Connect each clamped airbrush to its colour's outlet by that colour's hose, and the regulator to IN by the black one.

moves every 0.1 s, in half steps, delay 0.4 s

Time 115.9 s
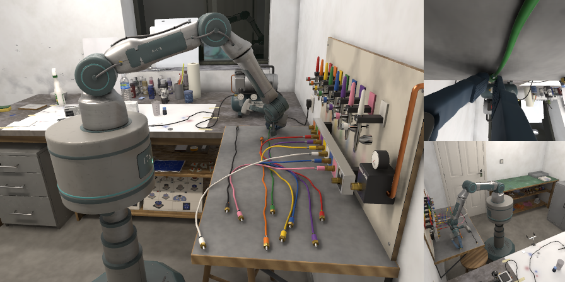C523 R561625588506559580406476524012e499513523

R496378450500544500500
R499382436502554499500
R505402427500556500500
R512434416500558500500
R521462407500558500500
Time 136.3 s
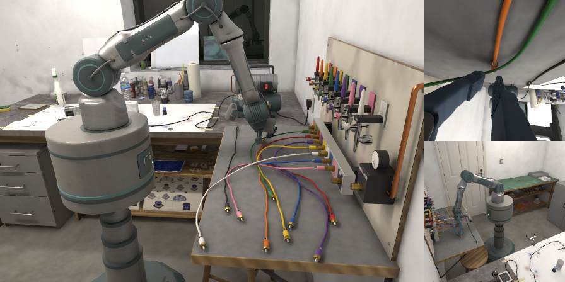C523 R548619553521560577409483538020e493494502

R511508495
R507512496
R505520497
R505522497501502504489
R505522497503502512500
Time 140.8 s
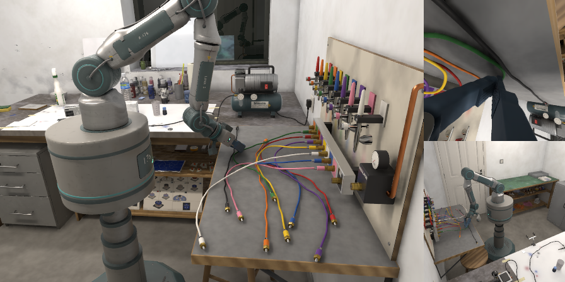C523 R525625523566564539450500586000e490489499

R500490500
hold
hold
R515494519503492501520
R532490538506482501500
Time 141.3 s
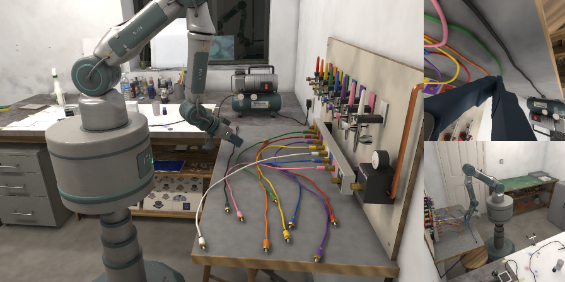C523 R524618521566564539450500586000e485482495

R554486560508474504500
R566484574511468505500
R574482583511464505500
R574482583512462507500
R569484579510464508500
R561492570510466508500
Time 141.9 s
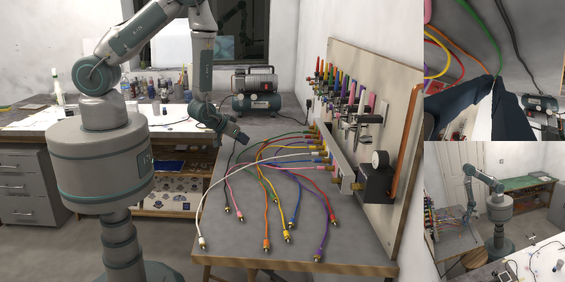C523 R530617528561564548441496580014e484481497

R538508547506474506500
R516524521505482504500
R501518504504490502500
R497506499
hold
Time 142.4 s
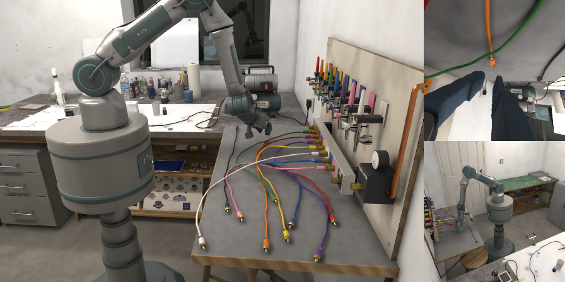C523 R549614549537562569419485557020e488486503

hold
R492510505
R488524510
R489530509
R493524504
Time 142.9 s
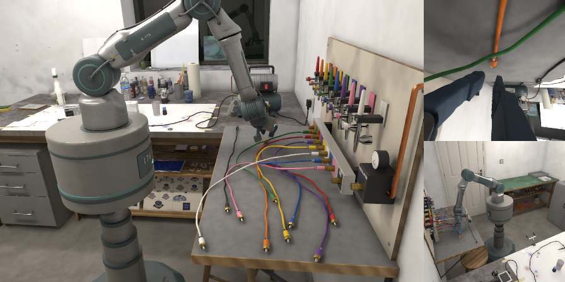C523 R551617552529561574415482549020e492491503

R491512504
R484502505
R479498509
R481498510
R481502510
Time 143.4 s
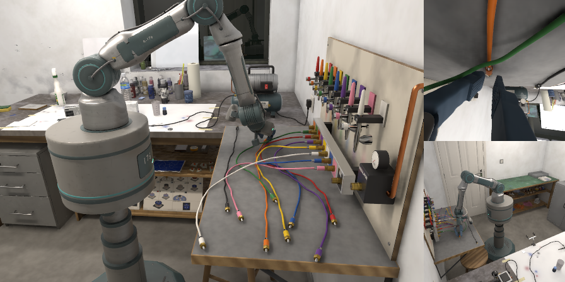C523 R549623553530561574415482549020e494495504

R482506509
R486512504
R492516503501500502489
R496512501505500508500
R496508501507500514500
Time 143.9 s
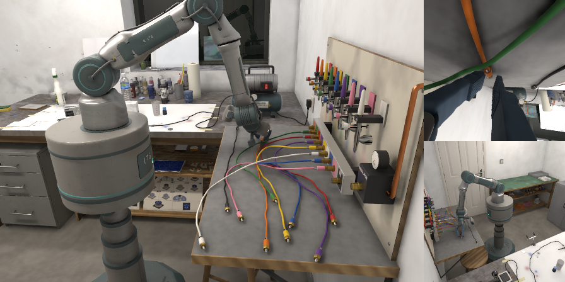C523 R546623556530561574415483549020e493495506

R496508501505500511500
hold
R496508501499500503496
hold
hold
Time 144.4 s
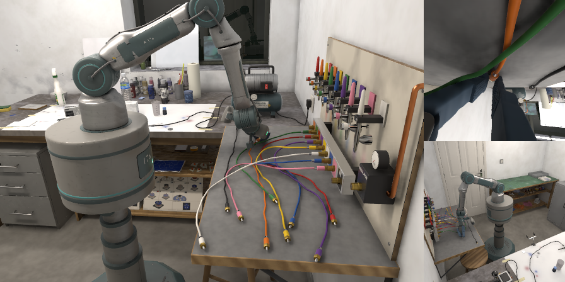C523 R545625556527559576416477548012e495497505

R494504502501500504510
R496496501499500503508
R502476499500500500500
R512458492498502497500
R525458484497500492500
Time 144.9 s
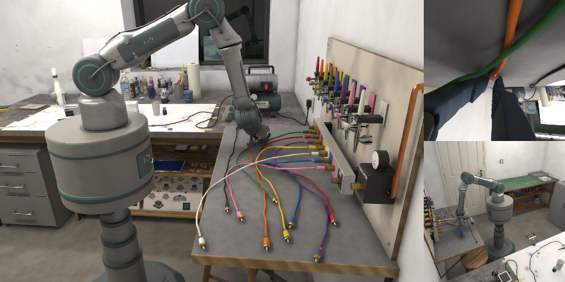C523 R545625556527559576416476548012e495497505

R530468480495500489500
R522482486
hold
hold
hold
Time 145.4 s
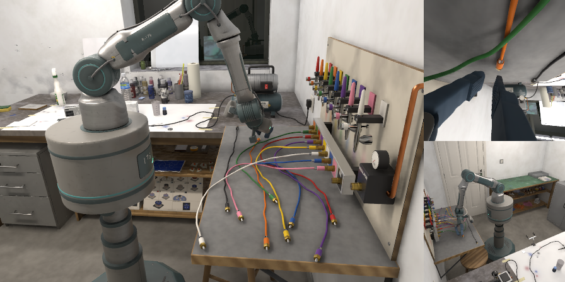C523 R548619554529560575415480549020e492492505

R481492503500498500500
R464488504500496500500
R458494506499494498500
R464504504
R478506503500496500500
hold
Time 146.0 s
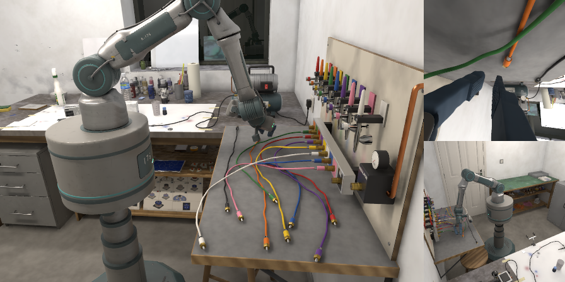C523 R549617553529560574415482549020e491491504

hold
R497514499
R494530499
R496536501
R497526499
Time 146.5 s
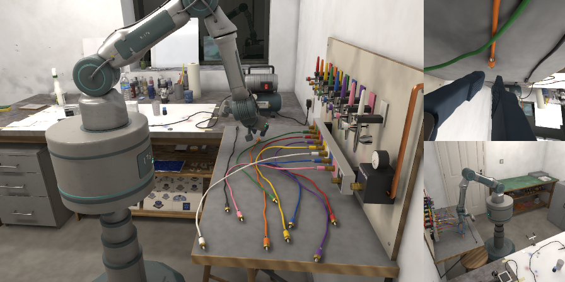C523 R542617554527561575413483546020e490489504

R494514502500498500500
R491504501
R493506500
R496510501501500502489
R497508499503500508500
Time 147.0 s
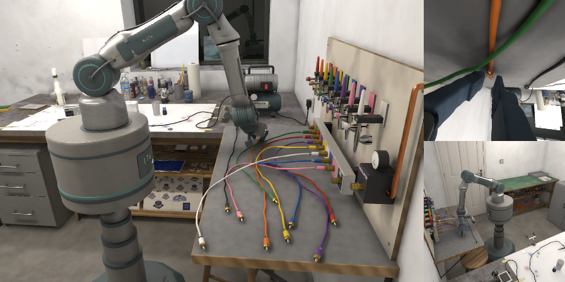C523 R542624554527561575413482546020e493494504

R497508499507500514500
R496508501506500513500
hold
hold
R496480501499504503496
